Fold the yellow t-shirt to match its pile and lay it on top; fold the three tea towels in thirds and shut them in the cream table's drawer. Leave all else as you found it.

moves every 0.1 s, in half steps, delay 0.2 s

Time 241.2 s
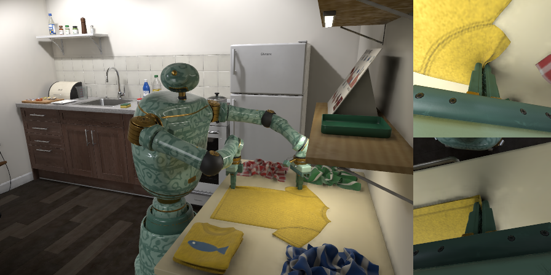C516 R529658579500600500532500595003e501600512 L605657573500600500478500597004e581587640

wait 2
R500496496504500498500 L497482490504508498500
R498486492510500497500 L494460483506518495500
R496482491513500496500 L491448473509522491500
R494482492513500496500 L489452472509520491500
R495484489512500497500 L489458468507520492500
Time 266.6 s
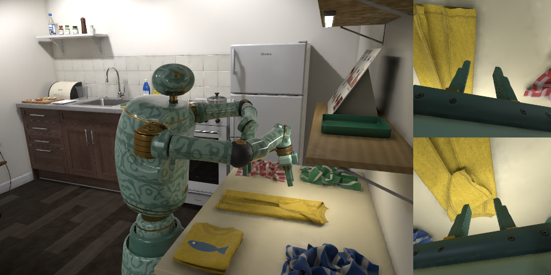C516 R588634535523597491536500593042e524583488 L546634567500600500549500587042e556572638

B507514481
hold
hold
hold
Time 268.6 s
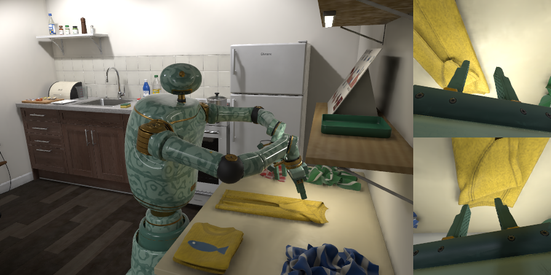C516 R591636513533594502495499600046e515591469 L583635555512598484578501562048e565582635

R514510478502464495500 L563510469489526492500
R514512480502464495500 L559512467490528494500
R514514480502464495500 L555514466490528494500
R514514480502466495500 L550516466490526494500
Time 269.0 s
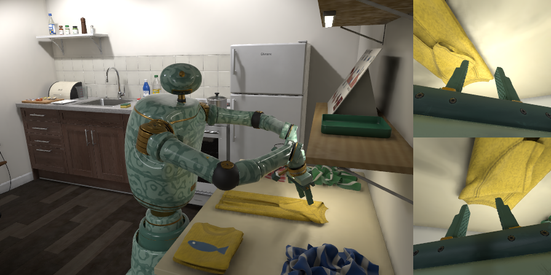C516 R594639508534593512469500595048e512594466 L596638548512596474589501546048e565587631

R514514484503468496500 L547516464491526495500
R515514486503468496500 L541518465491524495500
R516516488503470496500 L537518466491522495500
R514514488502474495500 L532516469492520497500
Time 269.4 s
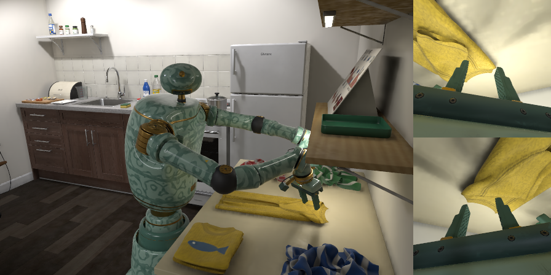C516 R598642504532592522446499584048e512597467 L606641540509593466596501529048e564592622

R514510493502478495500 L526514472494518496500
R513510494501480497500 L522514476496516495500
R511508495501482497500 L519512480496512495500
R508508498501486497500 L514508482495510498500
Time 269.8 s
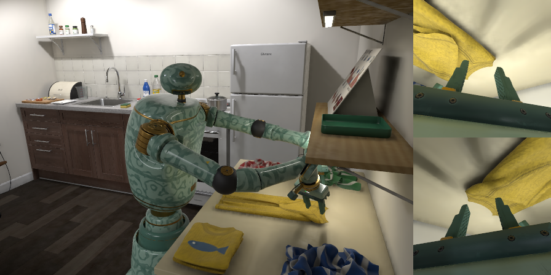C516 R601646502530591529432499574048e513598470 L612645535505592460599501515048e563594613

R504504498 L506504490
hold
L500498500
hold
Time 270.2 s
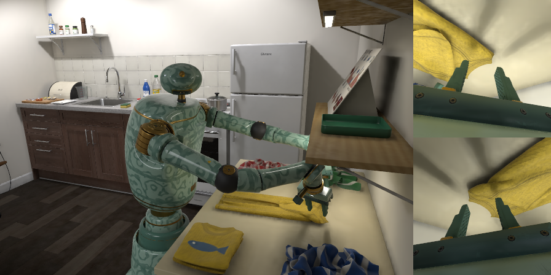C516 R602647502529590531428499569048e514598472 L614647532504591458599500511048e562595608

hold
R503510501 L499510498
R504520503 L500520496
R505528502 L500528491
R506526499 L500526491
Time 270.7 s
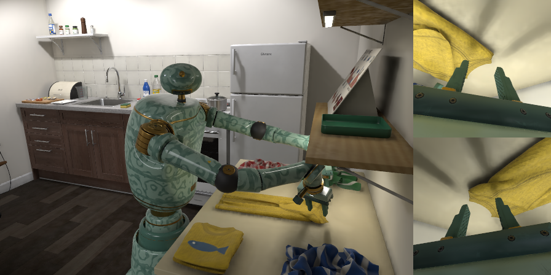C516 R602648502529590531428499569048e515599474 L614648532504591458599500511048e562596607

R505524502 L499524494
R504522503 L500522496
R504518503 L500518496
R503514501 L498514496
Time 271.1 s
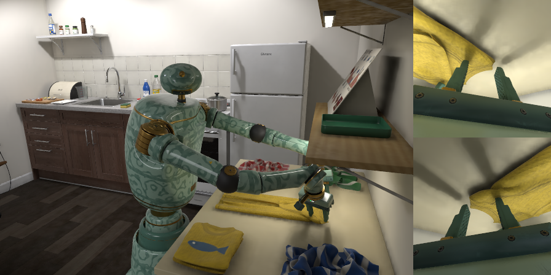C516 R604653502529591531428499569048e515600476 L615653530504591458599501511048e561597604

L499506498501500497500
R500502500
L500506500
hold
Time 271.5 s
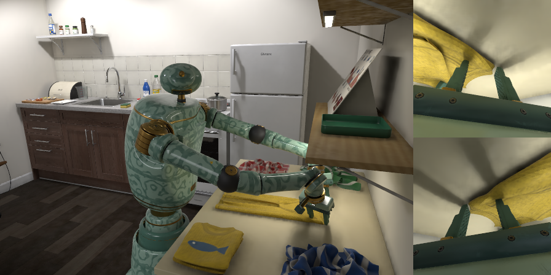C516 R604656502529590531428499569048e516601478 L615656529505591458599500511048e560598602

hold
R499504503497500499493 L497506499500500500494
R495506504499500498490 L493506499500500500488
R494506505500500500492 L491506500
R493506504500500500490 L494506501502500499493
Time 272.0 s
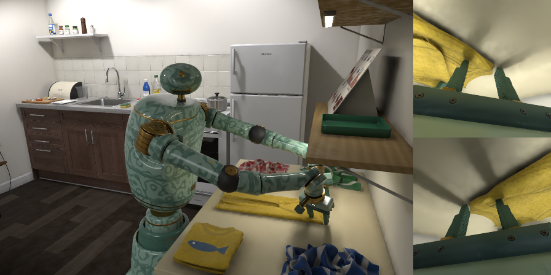C516 R604656503529591530428500569038e516602478 L614656529504590458599500511036e560598603

R495506504 L493506499
R495506504498500501496 L493506499500500500494
R494506505 L491506500500500500500
R494506505500500500494 L491506500500500500494
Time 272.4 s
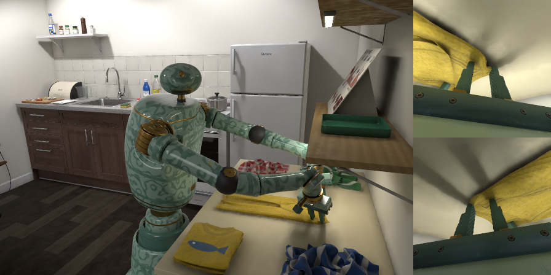C516 R603656503530590531428500569024e515602477 L613656529505591458599500511023e560599604

R492506506 L491506500
R494506505500500500494 L493506499502500499494
R494506505 L491506500
R494506505499500503496 L491506500500500500497
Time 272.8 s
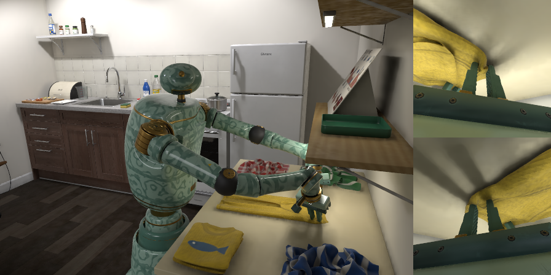C516 R602656505530590531428500569012e514603475 L611656529505590457599500511011e560600606

R493506504 L491506500
R494506505500500500503 L494506501
R495506503500500500500 L494506501
R496506502
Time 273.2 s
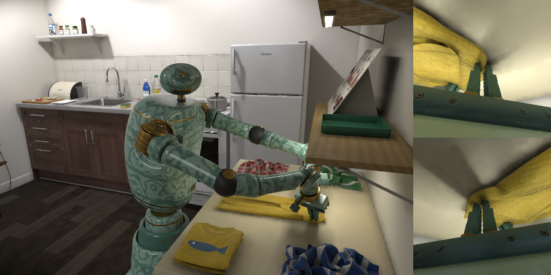C516 R601656505530591531428500569005e513604475 L610656529505590457599500511008e561600607

hold
R498506501500500500495
hold
hold
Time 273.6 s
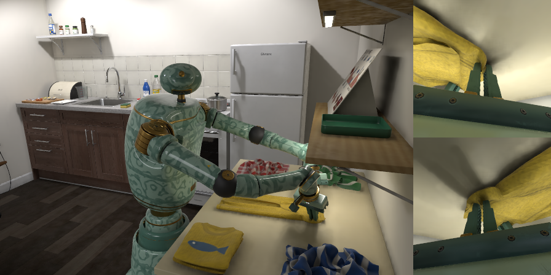C516 R601656506530590531428500569006e513604474 L610656529505590457599500511008e561600608

R498506501499498503500
hold
hold
hold
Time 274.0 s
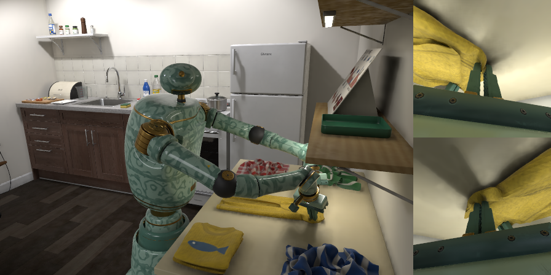C516 R600656506529590531428500569002e513604475 L610656529505590457599500511008e561600608

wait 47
R498500501500500500512
R498494501500500500524
R500486500
R501480497500500500513
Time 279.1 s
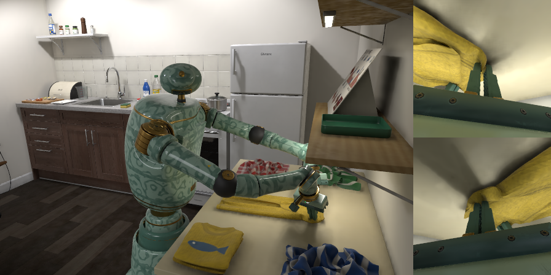C516 R600656506529590531428500569026e513604474 L610656529505590457599500511008e561600608

R507482492496502497500
R514486484495504494513
R519488480492506493500
R517490480492506493500
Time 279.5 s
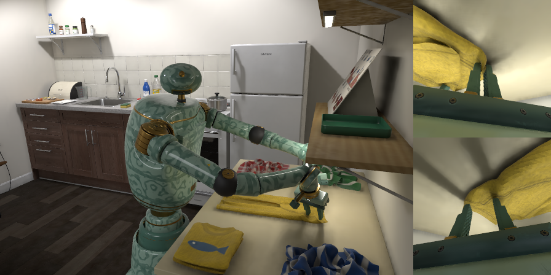C516 R602652504532590529428503570052e514602474 L610656529505590457599500511008e561600608

R511494490
R503498496
hold
hold
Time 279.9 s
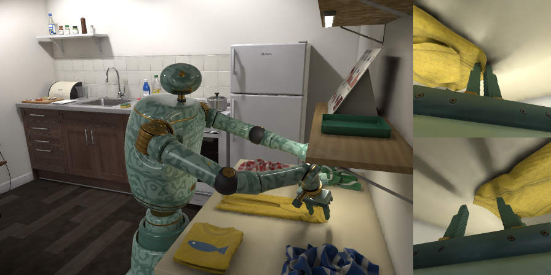C516 R604651501535590525430508571052e514601473 L610656529505590457599500511008e561600608

R500500500
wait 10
R500508500504496505500
R499518503510492511500
R500522504513492514500
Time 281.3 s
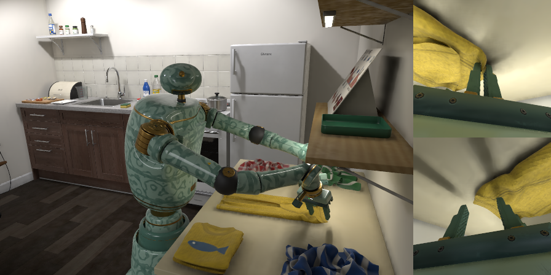C516 R604652501534591526430506571052e514601474 L610656529505590457599500511008e561600608

R499520503513492514500
R501516502512492512500
R499512503509494509500
R497508504
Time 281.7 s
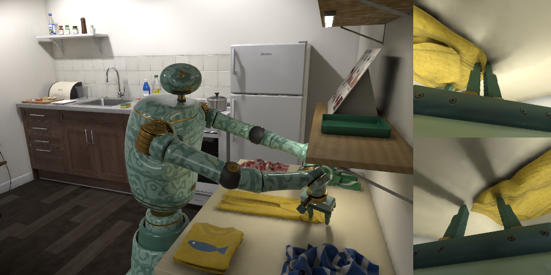C516 R604656502523590537425492566052e520598484 L610656529505590457599500511008e561600608

R498506501501500502500
hold
hold
R495506503501500502494
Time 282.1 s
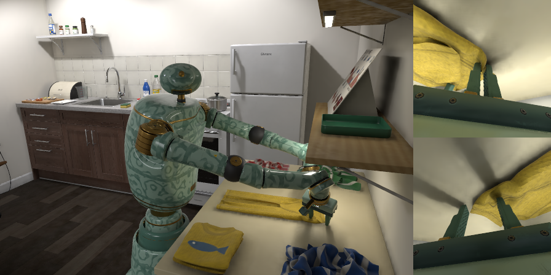C516 R604656502521590539425490565052e521596488 L609656529505590457599500511008e561600608

R493506504502500504489
R492506506502498504500
R492504506502498504492
R491506509
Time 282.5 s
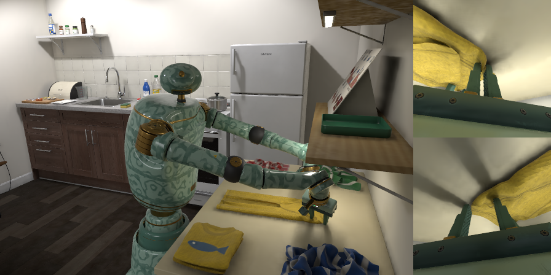C516 R604657503520590539424489564042e521596487 L610656529505590457599500511008e561600608

R490504507504500505494
R490506507
R492506506502498504494
R491506509502498504500
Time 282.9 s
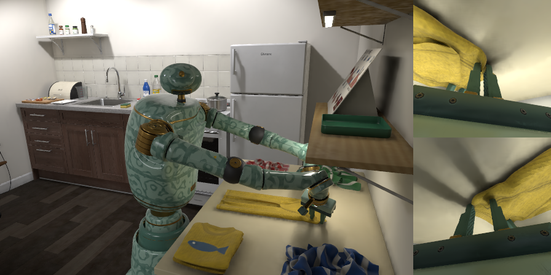C516 R603657504519589541424487564028e521597486 L609656529505590457599500511008e561600608

R491506509502498504494
R490506507502498504500
R492506506502498504493
R492506506
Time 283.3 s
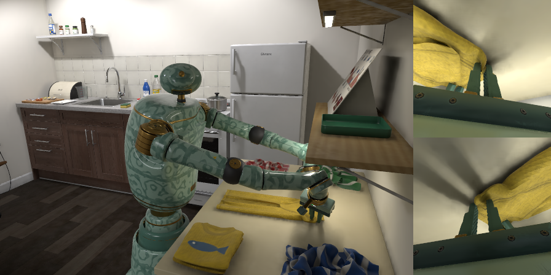C516 R601657505517589542424485563018e520598486 L609656529505590457599500511008e561600608

R493504504502500504497
R493504504502500504500
R493506504502500504495
hold
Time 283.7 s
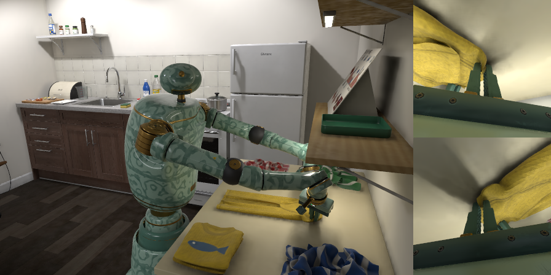C516 R600657506515589543423483562007e520598486 L609656529505590457599500511008e561600608

R497506499501500502500
hold
hold
hold
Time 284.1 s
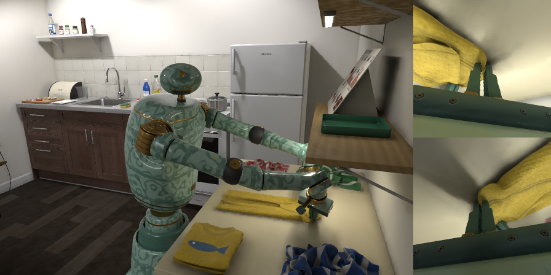C516 R600657506514588544423481561003e520598487 L609656529505590457599500511008e561600608

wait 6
R490478503499496498500 L489478505502506499500
R478452506496492495500e474510437 L479452508503510496500
R470438508495490494500e472502434 L472438507500512496500
R465438510497488495500e475498443 L467440510500512496500
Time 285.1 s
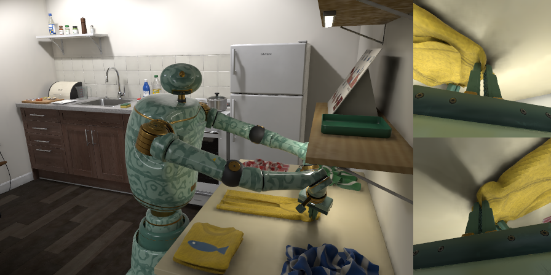C516 R598652507514589543421484560003e518599480 L608651529505591458600498508008e562599611

R461446512497488495500e475498450 L464446513501512497500
R459450511497488495500 L461448512501512497500
R455450513497490495500 L455448513501512497500
R452452515497490495500 L452452515501512497500
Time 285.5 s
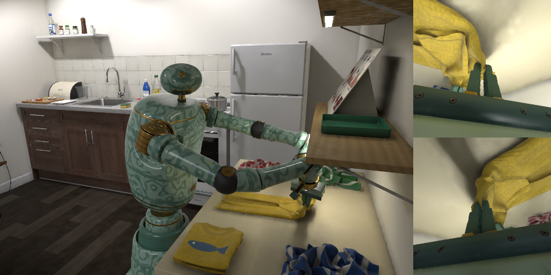C516 R591640509515589542416489554003e512599469 L601640532504591458600495499008e564595619

R450456516497488495500 L451460517501512497500
R448460517496488495500 L448462517499512498500
R444464518496490495500 L444464518499512498500
R441468520497490495500 L443468519501512497500
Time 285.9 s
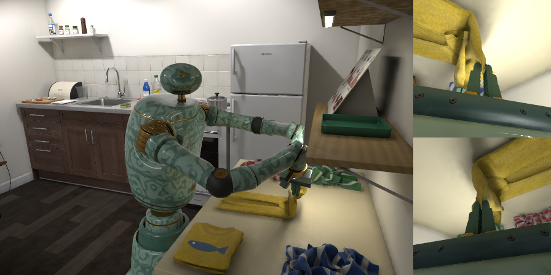C516 R581631512516590541412494547003e507597461 L590630535503591458599492490007e564591627

R440472518497488495500 L440474518501512497500
R442478517497490495500 L442478517501512497500
R461486512496494497500 L463486511
L487494504500502500500
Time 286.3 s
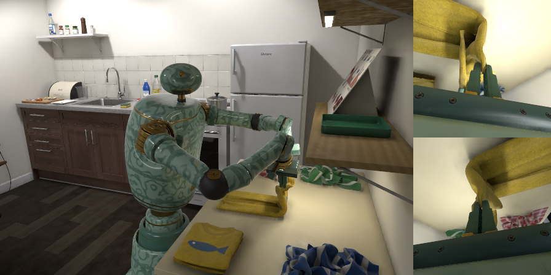C516 R569625517518590540409500541003e502596455 L578625539502591458598489482007e564589633

L498500501
hold
hold
hold
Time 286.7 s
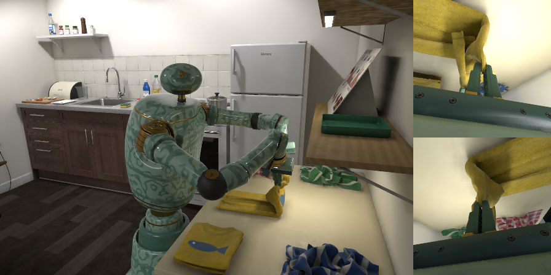C516 R567625517517590539408500540003e502595454 L577624540502591458598489481007e564588634

hold
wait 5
B499500500
B490500500
B476500500
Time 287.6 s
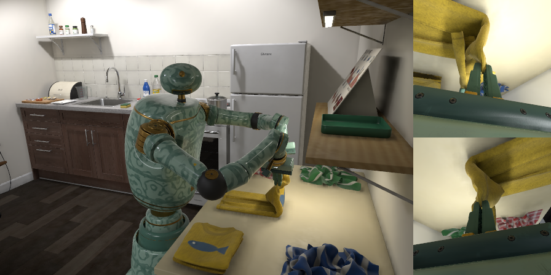C516 R567625517517590539408500540003e502595454 L577624540502591458598489481007e564588634

B463500500
B459500499
B465500499
B481500500
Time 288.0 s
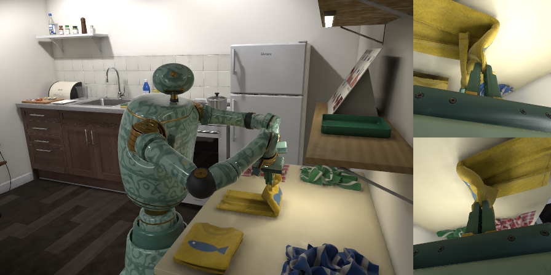C516 R554624522517590539408500540003e489595459 L564624544502590457598489481007e552588638

hold
R504504498501498502500
hold
hold
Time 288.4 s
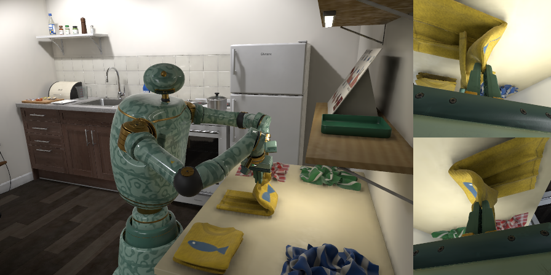C516 R550625523517590539408500540003e484595460 L560625546502591458598489481007e547588640

hold
hold
hold
hold
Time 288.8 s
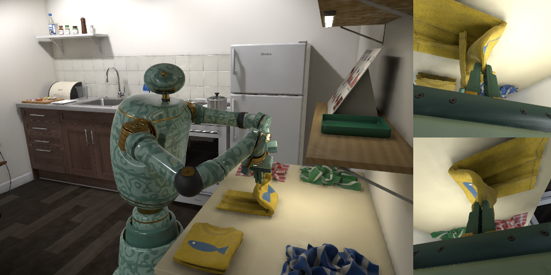C516 R550625523517590539408500540003e484595460 L560624546502591458598489481007e547588640

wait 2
R496498502 L496498502500502500500
R487498504497492495500 L487498504501508497500
R477498507495486489500 L476498510501516493500
R471498510492482488500 L469500510500520491500
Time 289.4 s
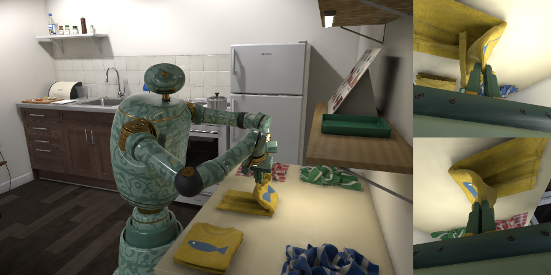C516 R550625523517590540408500540003e484595460 L559624546502591458597489481007e547588640

R469500510493482490500 L468500511501520493495
R462506514496486493500 L462506514500516496500
R454512516497488495500 L452514515500514496500
R450518516496490495500 L448520517500512496500
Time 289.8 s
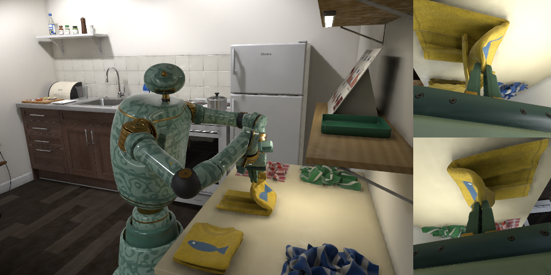C516 R545625525519591537405508529003e482596458 L554624548501591458593484468006e546589642

R450522516496490495500 L451522517501510497500
R454526516497490495500 L454526516501510497500
R456530515497490495500 L456530515501510497500
R458532514497492495500 L458532514501512497500
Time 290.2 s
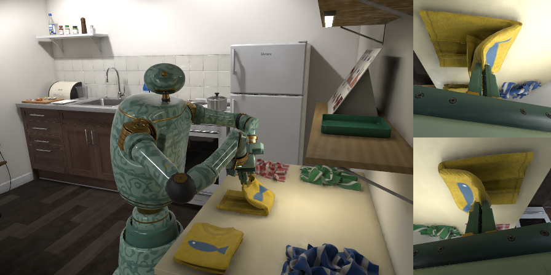C516 R534629529521591536403514520003e477600456 L543629552500591458589481460004e545593647

R461534512497492495500 L460534513501512497500
R463536511497490495500 L461536512501510497500
R468538511496490495500 L465540510500510496500
R471540510496492495500 L469542510500510496500
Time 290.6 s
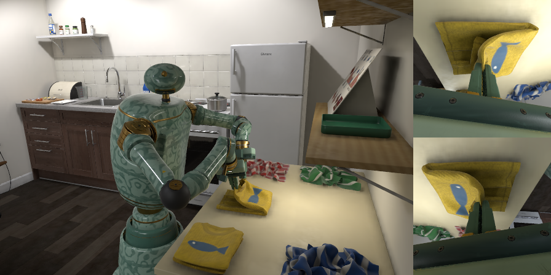C516 R525636532522591536403518514003e472606455 L534636555499591458586479453004e543597650

R473542509497492495500 L472544511501510497500
R475546508497490495500e471540505 L476546510501512497500
R478544506497490495500 L478542506500510496500
R487528504 L487528504
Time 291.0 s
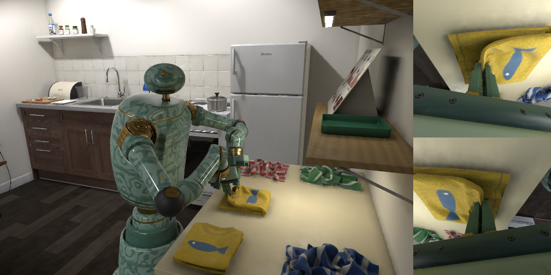C516 R519645534523591535403522507003e467612455 L528646557498591458581477447004e540604652

R494510501499498498500 L495510503
R498500501 L500500500500502500500
hold
hold
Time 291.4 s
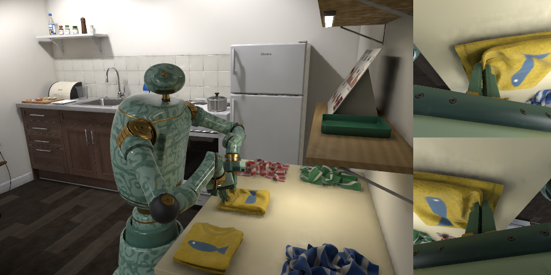C516 R517651534524591535403524503003e465615456 L526651558498591458579476444004e538606652

hold
R491498500498502505519 L494498505504498505518
R484498499499504512500 L487498511509496509500
R475500499499506516500 L479498517511494513500
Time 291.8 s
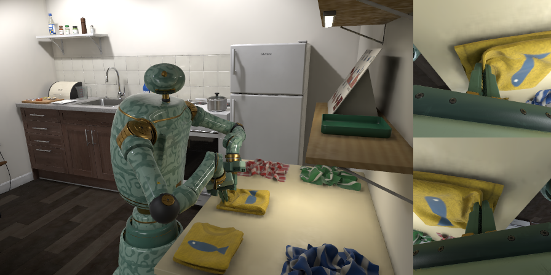C516 R517651534523591534403524503003e465615456 L526651558498591458579476444004e539606652

R466502499500506518500 L474500519509496513500
R462500499501504515500 L471502523508496512500
R460498500500506513503 L469500524508494512503
R459494502501510511500 L467494523507490510500
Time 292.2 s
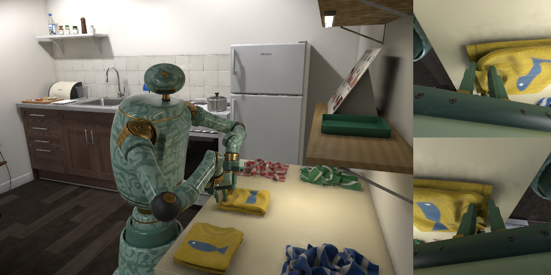C516 R511651534514593534401513507022e466613455 L522651561491593465582487445022e539604653

R462488505500514509506 L468488520504486507506
R476486505500514504500 L477484511501484502500
R488484503500514500509 L489484505500484500509
R498484501498516496500 L498486501499486498500
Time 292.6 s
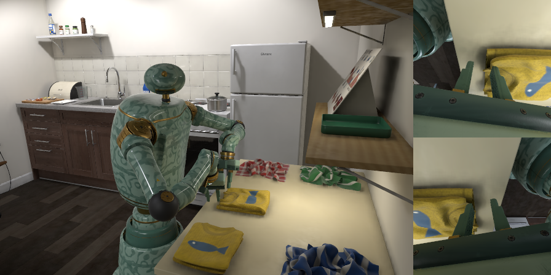C516 R503649535511594533401506515031e465611453 L515649566488594467587494452031e539602654

R503486501499516494509 L502486499498486496509
R505486502499514494500 L503484496497484495500
R508484503499514494509 L506484495497484495509
R512484503497516495500 L507486492499486494500
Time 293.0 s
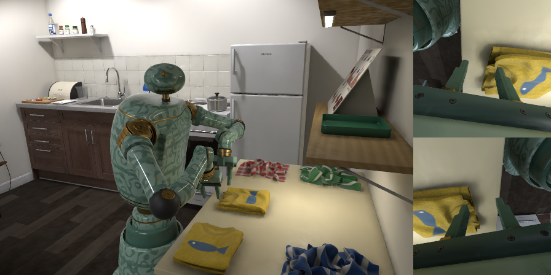C516 R503646535517594531404509526049e466610453 L515646566494594465592492462049e540601654

R513486505497514495500 L509486491499486494500
R508492503498508496500 L505490493
R503496501
hold
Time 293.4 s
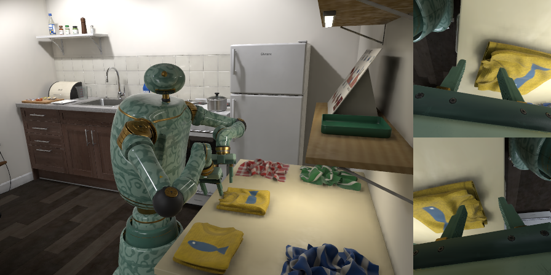C516 R506643536524593528408513536058e469608454 L517643564502593464595487472058e541600652

hold
R513508498499500498503 L512508497501498497503
R528518498497502499507 L522518494502498495506
R532524498495502498500 L525526492
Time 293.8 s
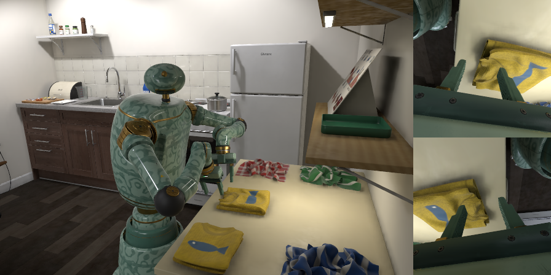C516 R507644536525593527408514536061e469609455 L518644564503593464595487473058e541600651

R530526497 L521528492502500495500
R519526497496500497500 L513528496
R512528497 L509530496501500497500
R507528496 L506528499
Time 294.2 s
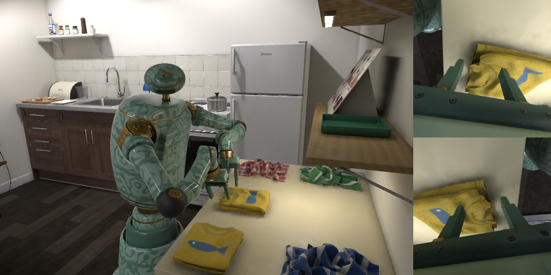C516 R513648535525594524408515537065e470611456 L522649562506594465595484473064e541602651

R505528497 L503526501
R502524499 L503522501
R500520500 L502518499
R498512501 L500510500
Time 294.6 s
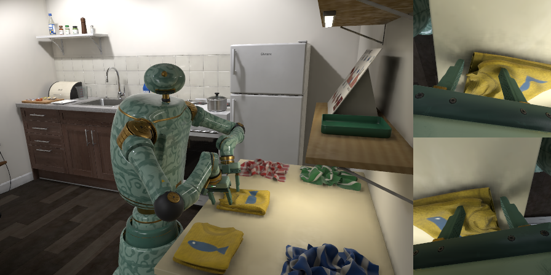C516 R514655534526594524408516536065e468615458 L523655562506594466595484473064e539606651

L500510500502500499503
L500510500501500497503
hold
hold
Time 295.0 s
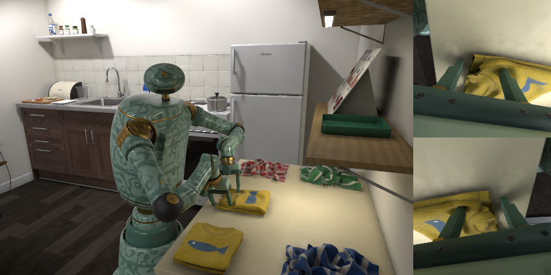C516 R514656534526594524408516536065e467615458 L524655562506594466595484473067e539606651

hold
hold
R502504499498502496495e495510504 L500506500500498496494
R505504497497502495489 L504504498499498494488
R509502496497502495500 L512504497
